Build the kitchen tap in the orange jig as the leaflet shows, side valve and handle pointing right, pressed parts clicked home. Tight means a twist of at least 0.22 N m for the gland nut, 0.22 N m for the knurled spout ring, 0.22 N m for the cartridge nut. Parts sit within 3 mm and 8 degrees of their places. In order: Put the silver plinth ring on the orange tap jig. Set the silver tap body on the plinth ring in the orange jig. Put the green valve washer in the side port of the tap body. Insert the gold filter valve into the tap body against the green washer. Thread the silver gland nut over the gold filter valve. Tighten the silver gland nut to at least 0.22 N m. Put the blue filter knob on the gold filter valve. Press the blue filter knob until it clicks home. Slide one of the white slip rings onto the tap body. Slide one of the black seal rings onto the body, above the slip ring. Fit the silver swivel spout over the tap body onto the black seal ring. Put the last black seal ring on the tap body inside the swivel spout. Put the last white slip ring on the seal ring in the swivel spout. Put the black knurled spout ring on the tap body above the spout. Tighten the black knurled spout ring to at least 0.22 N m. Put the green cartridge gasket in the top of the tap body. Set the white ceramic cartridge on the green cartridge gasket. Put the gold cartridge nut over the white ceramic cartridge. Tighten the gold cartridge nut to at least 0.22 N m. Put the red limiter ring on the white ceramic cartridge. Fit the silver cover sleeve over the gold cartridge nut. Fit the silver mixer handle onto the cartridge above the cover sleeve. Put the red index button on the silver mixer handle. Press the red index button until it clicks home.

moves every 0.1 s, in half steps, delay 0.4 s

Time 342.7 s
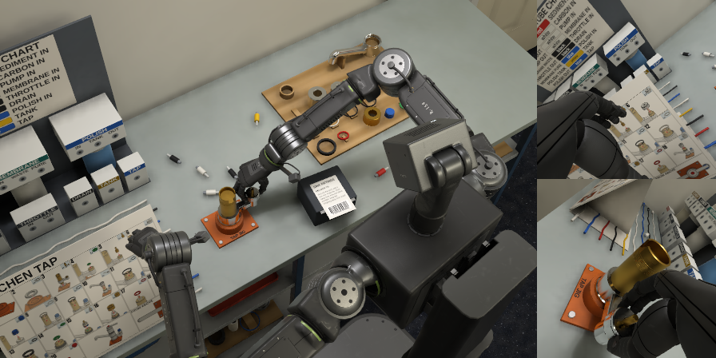C556 R490875487500600500402500479028t511519604i520559605m505559605r491535547l482536543e573796520 L442823415500600500565500424081t513510603i518411604m503410605r489410602l476412586e478808332

R503498504502542501500e488512494
R503498504500534500500
R504498502500526500500t510534485
R504498502500520500500
R504498502500518500500
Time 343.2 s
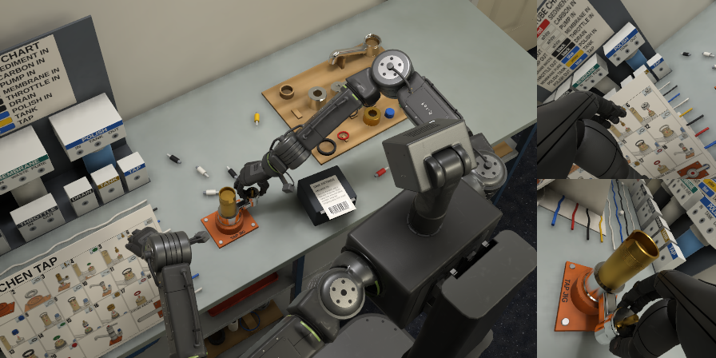C556 R490875487500600500400500509028t509519604i521559605m506560605r491536547l482536543e573799520 L442823415500600500565500424081t513510603i518411604m503410605r489410602l476412586e478809332

R504498502500516500500t512534486i496484495m498482492
R504498502500516500500
R504498502501516498500
R503498499500500500500
Rt512535485
